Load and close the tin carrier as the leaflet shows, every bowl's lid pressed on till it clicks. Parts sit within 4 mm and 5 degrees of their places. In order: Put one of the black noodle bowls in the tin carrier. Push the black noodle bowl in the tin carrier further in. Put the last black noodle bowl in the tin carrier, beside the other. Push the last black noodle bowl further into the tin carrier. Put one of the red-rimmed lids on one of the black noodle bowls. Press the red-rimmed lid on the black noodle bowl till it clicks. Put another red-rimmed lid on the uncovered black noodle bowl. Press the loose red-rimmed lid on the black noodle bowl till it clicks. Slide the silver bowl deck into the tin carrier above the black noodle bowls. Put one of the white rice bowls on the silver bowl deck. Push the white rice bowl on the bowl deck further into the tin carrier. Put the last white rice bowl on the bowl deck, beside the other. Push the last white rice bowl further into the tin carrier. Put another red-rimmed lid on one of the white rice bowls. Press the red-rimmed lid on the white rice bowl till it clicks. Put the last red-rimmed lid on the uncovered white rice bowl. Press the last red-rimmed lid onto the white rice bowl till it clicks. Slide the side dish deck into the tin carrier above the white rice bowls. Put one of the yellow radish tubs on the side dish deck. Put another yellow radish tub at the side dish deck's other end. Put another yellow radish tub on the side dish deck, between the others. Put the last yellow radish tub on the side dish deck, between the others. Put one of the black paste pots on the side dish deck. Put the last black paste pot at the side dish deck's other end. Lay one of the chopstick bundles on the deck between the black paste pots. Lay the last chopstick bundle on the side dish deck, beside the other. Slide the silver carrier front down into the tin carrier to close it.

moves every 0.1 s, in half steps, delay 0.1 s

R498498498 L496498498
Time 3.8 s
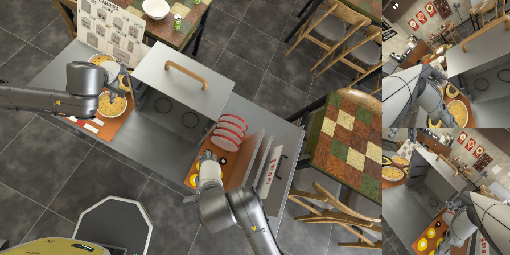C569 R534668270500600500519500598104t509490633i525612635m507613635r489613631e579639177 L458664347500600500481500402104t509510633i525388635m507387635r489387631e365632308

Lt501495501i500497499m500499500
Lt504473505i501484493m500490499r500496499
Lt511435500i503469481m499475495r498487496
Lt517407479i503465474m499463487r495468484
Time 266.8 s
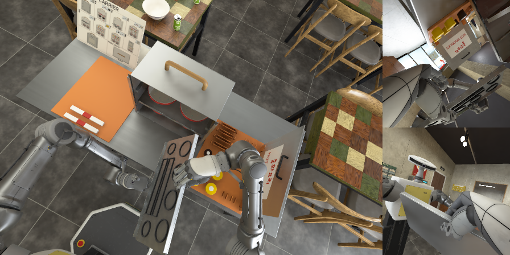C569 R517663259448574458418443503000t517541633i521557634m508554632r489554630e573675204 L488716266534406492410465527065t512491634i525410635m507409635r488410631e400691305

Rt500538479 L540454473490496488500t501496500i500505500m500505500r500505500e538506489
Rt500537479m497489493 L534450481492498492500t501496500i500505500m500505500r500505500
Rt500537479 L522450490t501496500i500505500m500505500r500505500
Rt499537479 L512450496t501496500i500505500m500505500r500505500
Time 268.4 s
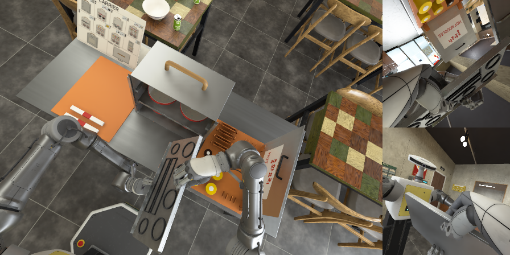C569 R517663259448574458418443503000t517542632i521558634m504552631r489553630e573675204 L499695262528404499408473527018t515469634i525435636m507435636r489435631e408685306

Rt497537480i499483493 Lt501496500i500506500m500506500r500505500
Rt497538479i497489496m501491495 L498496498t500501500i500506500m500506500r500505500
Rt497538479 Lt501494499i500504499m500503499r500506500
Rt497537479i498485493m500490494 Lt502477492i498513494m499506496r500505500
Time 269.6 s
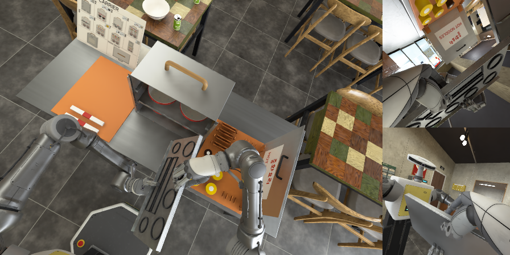C569 R516663259448574458417445504000t517542632i524560635m503552631r489553630e573675204 L500695261531405497408470526000t518455631i524440636m508440635r489443632e407683306

Rt495535480 Lt501473487m497514493
R500498496t498531485i498484494 Lt501473487
Rt496515494i499492497m502495497r500499499 Lt500474487
R500498498t500499500i500499500m500500501r500501500 Lt500474487
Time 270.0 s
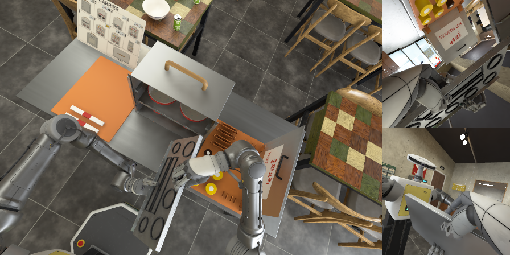C569 R516663259449574458417445504000t517542632i524560635m503552631r488553630e573675204 L500695261531405497408470526000t518456631i525440636m506440635r489443631e407683306

Ri500501500m500501500 Lt500474488
Rr500501500 Lt500474488
Rt500500499i500499499m500500499r500501500 Lt499474488
Rt500498500i500500499m499503500r500503500 L496494500t499474488
Rt499493501i500503499m499508501r500509500 Lt499474488i495527486
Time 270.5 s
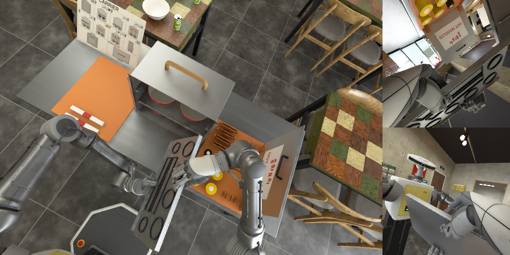C569 R516663259448574458417444504003t517540632i524564636m503555632r488555631e573675204 L500695261530405497408470526000t518456631i524440636m506441635r489443631e407683306

Rt498490501i500508499m500515502r500517501 Lt499474488
Rt498488501i500511499m502519502r501519501 Lt499474488
Rt498489501i501513499m503515502r501510500 Lt498474487
Ri501510500r501507500 Lt498474487
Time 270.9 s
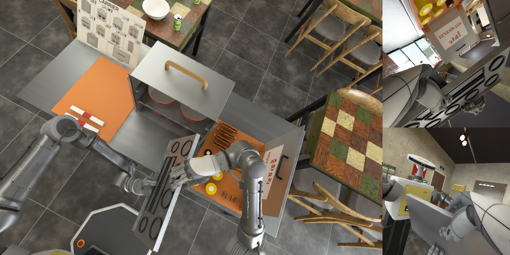C569 R516663259448574458417444504026t515531633i524575635m503570634r488571631e573675204 L500695261530404498408471526000t518457631i525442635m506442634r489444631e407684306

Rm502503501r500504500 Lt498473487
Ri501501500 Lt498473487i495524487m500510494r500508496
Rt500499500i501498500 Lt498473487
Ri501496500 Lt498473487
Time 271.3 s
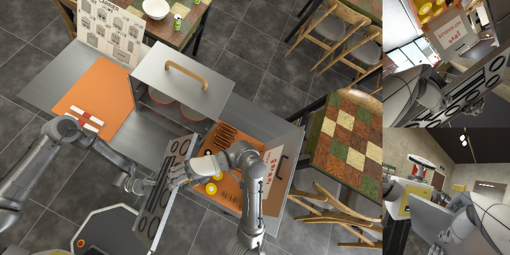C569 R516663259448574458417444504043t514523634i525586635m506579635r488579631e573675204 L499695261528404498408472526000t517458631i525443635m506443634r489445630e408684306

Ri500495500 Lt498473487
Ri500494500 Lt497473487
Ri500494500 Lt497473488m498510495
Lt497473488
Ri500495500 Lt497473488
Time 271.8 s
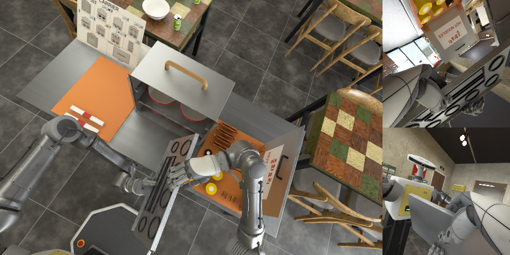C569 R516663259448574458417444504041t514523634i525582635m506579635r488579631e573675204 L499695261529404498408472526000t517458631i524442635m507443634r489445630e408684306

Ri500495500 Lt497473487
Ri500495500 Lt497473487
Ri500495500 Lt496473487
Lt496473488
R500496496 L494494500500498498500t496473488
R502494496 L494494502502494502500t496474488
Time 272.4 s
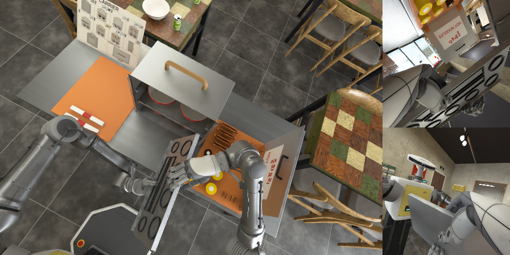C569 R516663259448574458417444504040t514523634i525580636m506579635r488579631e573675204 L500695261529404498408472526000t517458631i524442635m505443634r489445630e408684306

R506484496 L490494506504488508500t495473487i496525486
R512472494i501496499 L488494510506480514500t495473487
R518458492 L484494512508474520500t495473487
R524448490 L482494516510468524500t495473487
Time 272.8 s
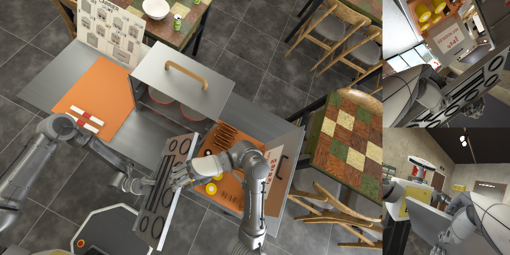C569 R518661258448574458417444504040t514523634i525579636m506579635r488579631e573673204 L499695263537407497409464517000t517458631i523443635m505443634r489446630e404682307

R530450491500506498500i500499500 L482494518508466526500t495473487m500509495e462488509
R536462495500514494500i499502500 L484496522507464528500t495472487m500508496
R542480501498526488500 L486498526505464530500t495472487
R546498505496536482500i500502500 L487500530503462530500t495472487
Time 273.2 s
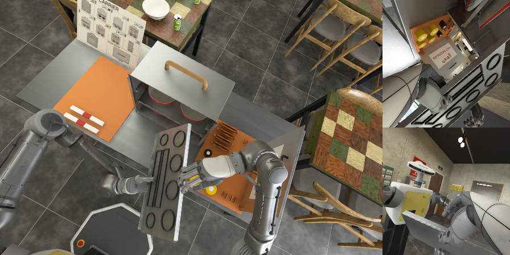C569 R525651257447575460417445508039t514523634i525576635m506579635r488579631e575667202 L497695267554416503416446494000t517458632i523443634m505445634r489447629e395680309

R550514509496544476500e525472444 L487502532499462528500t495472486i496524486e488500500
R552524511496550474500 L489502532497462528500t495472486
R552528513495552472500 L491502532495464528500t495472486
R552528513497554472500 L491504532491464528500t495472486i495523487
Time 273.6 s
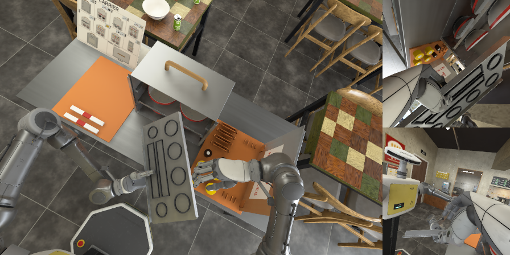C569 R535654260449582473416459535040t514523634i525578635m506579635r488579631e580662190 L495696275568430519435429473000t517458632i525443634m505445634r489447629e391680309

R550526515497554472500 L489502532488462526500t495472486
R550528515495554472500 L489502532486460524500t495472486
R548528515495552472500 L491500532486462524500t495472486
R548528515497552472500 L493502532484462522500t495472486e540498495
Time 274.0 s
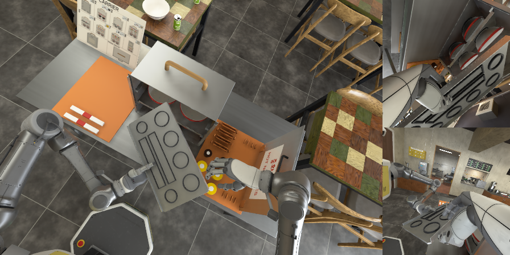C569 R547660264458590487429476566040t514523634i525578635m506579635r488579631e583658177 L493698283573447543459416465000t517458631i525444634m505445634r489447629e394681309

R548530515497554472500 L491500532482460522500t495472487e542498495
R548530515497554470500 L491496530480460520500t495472487
R546530517497554470500e501478468 L491496530478460518500t495472487
R546528517495554472500e500478476 L489496528478462518500t495471486
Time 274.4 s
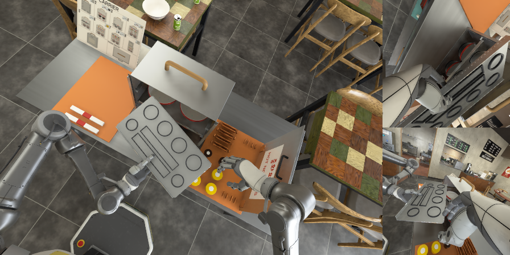C569 R559667268474596497455490589040t514523634i525578635m506579635r488579631e585654167 L492700291566466567484406469000t517458631i525444634m505445634r489447629e401681308

R542528517498550474500 L489494528478464516500t495471487
R540526517498546474500 L490494526478466512500t495471487
R532520513498538478500 L494494520482472508500t495471487e524496496
R524516510498530482500 L494496514488478506500t495471486e522480500
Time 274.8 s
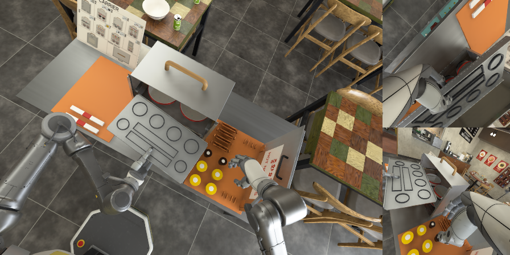C569 R570673272491600500488499599040t514523634i525578635m506579635r488579631e584650163 L489701297551486585502402482000t517458632i525444634m505445634r489447629e407682307

R510508506500518488500 L494494508t495471486e512476502
L496494502498494500500t495471486
L496496500t495471486
R496498498 Lt494471486
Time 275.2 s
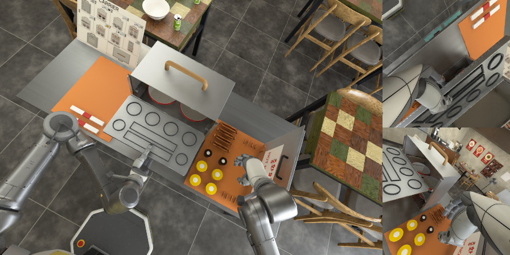C569 R574676274500600500503500600040t514523634i525578635m506579635r488579631e584650164 L488701300542493590507401489000t517458632i525444634m505445634r489447629e410679307

Lt494471486
Lt494471486
Lt494471486
Lt494471486
Lt494471486m500507496
